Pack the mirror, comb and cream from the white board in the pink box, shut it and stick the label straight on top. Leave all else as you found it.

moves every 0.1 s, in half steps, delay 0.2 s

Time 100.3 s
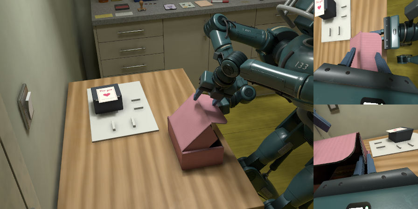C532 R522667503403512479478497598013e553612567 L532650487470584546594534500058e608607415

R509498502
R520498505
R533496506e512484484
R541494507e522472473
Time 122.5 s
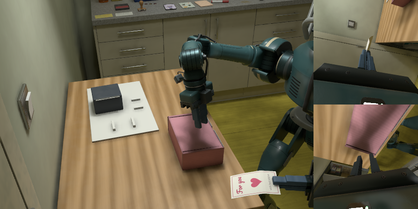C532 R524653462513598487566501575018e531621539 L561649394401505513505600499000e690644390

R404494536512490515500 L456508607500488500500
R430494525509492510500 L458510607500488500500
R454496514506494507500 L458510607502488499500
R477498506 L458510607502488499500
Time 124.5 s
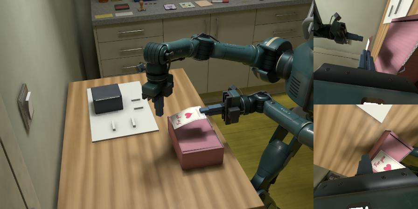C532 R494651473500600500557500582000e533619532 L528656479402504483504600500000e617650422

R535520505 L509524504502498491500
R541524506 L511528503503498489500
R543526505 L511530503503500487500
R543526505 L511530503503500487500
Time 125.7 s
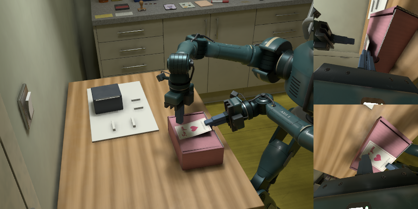C532 R511661475500600500556500583000e529623545 L533670481405524481523597504000e617653423

hold
R502506499
R504514501
R507528504
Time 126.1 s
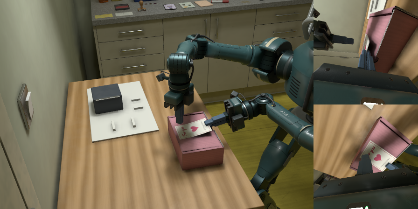C532 R511661475500600500556500583000e530623545 L533671481405524482524597505000e617653423

R512536505
R511538503
R507534502e498506509
R502528501
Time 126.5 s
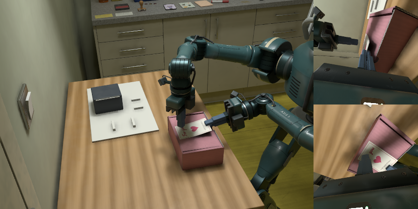C532 R512666476500600500556500583000e529626547 L533670481405524482524597505000e617653423

R502522499
R502516499
R500510500
hold
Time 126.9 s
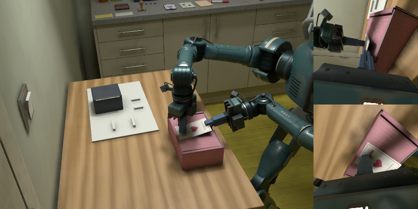C532 R513672476500600500556500583000e528627548 L533670481405524482524597505000e617653423

hold
L500498500500500500514
L500496500
L500496500
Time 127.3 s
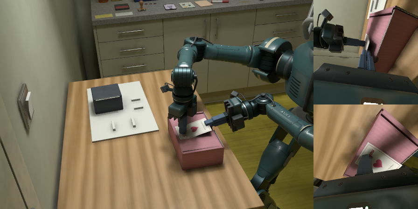C532 R513672476500600500556501583000e528627549 L533670481405524482524597504000e617653423

L500496500
hold
hold
hold
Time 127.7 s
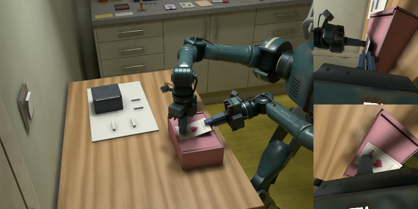C532 R513672476500600500556501583000e528627549 L533670481405524481524597504009e617653423

L500500500
R500508500 L504500501
L513498501
L526494503
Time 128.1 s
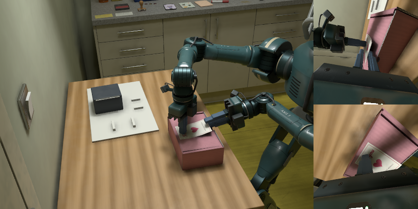C532 R513672476499600500556501583000e528627549 L534669481405524482524597504014e617653423

L537490507
L550480509
L561468512
L566460513
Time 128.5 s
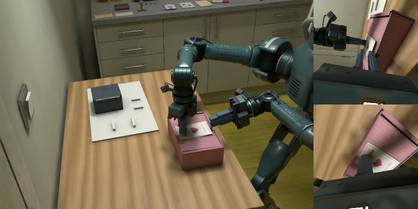C532 R513672476500600500556501583000e528627549 L539668482405524482524597505014e618653422

R500506500 L563460512
R502498499 L548470510
R507488502 L529480507
R526482505 L513490503
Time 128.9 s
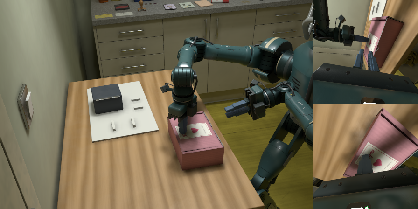C532 R513672476500600500556500583000e528627549 L553660485405524482524597505014e618650421

R544484509
R543500507
R528516505
R513522503
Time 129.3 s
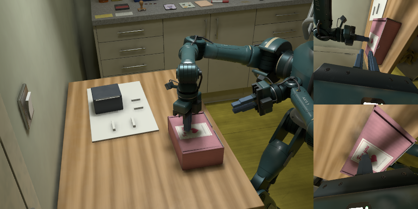C532 R519670477500600500556500583000e529626550 L557657486405524482524597505014e618649421

R504518501
R500510500
R500508500
hold
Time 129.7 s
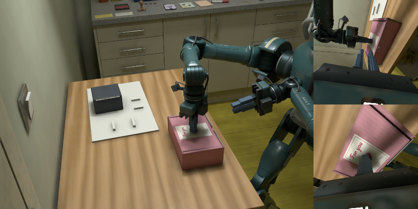C532 R522673478500600500556500583000e528627552 L557657486405524481524597505014e618649421

L500500500
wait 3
R500506500
R502498501
R509488502
R528480505
R544482509
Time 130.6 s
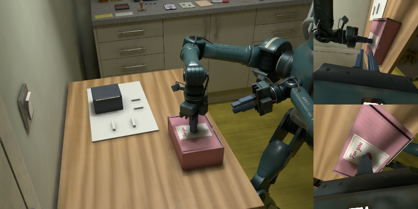C532 R523673478500600500556500583000e528627552 L557657486405524481524597505014e618649421

R539500508
R528516505
R515522502
R504520501
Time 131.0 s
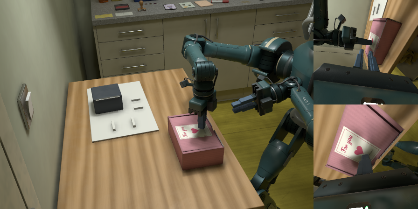C532 R531671479500600500556500583000e529626553 L557657486405524482524597505014e618649421

hold
hold
hold
hold
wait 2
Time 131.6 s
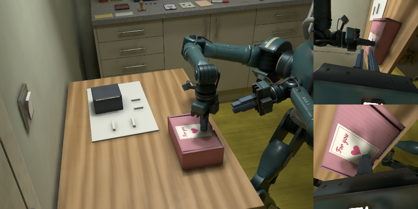C532 R532673480500600500556500583000e528627554 L557657486405524481524597505014e618649421

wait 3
R500498500 L500496500500500500536
R500488500500500500540 L504490501
R507462502500500500540 L509480502
R518438504500500500540 L511472503
R531422508500500500540 L513470503e497478503
R540416512500500500540 L513468503
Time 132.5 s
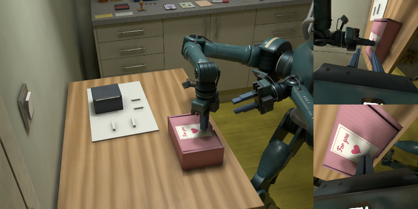C532 R532670480500600500556500583007e529626554 L558655486405524482524597505036e618648421

R536430511500500500540e511464501 L513468503
R525454508500500500535e511466503 L511472501
R512478505e509476502 L507480502
L504486501
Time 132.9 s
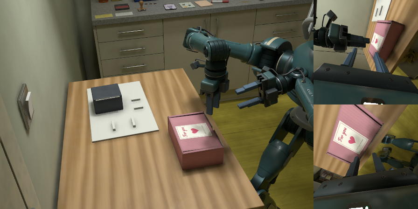C532 R540653482499600500556501583043e531618553 L561648486405524482524597505050e617644422

hold
hold
hold
hold
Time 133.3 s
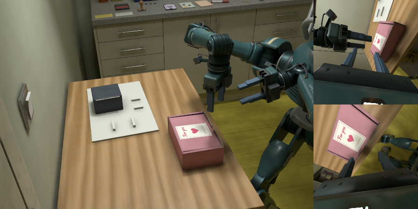C532 R542650483499600500556501583069e532615554 L562645487405524481524597505050e617642422

hold
hold
hold
hold
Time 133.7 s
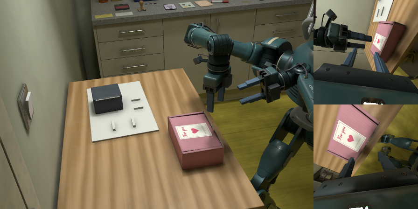C532 R541650483500600500556500583069e532615554 L562645487405524481524597505050e617642422

hold
hold
hold
hold
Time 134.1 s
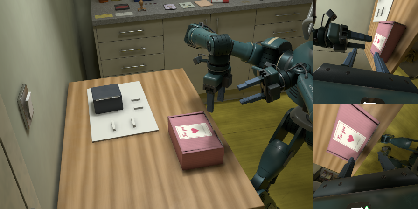C532 R541650483500600500556500583069e532615554 L562645487405524481524597505050e617642422

done
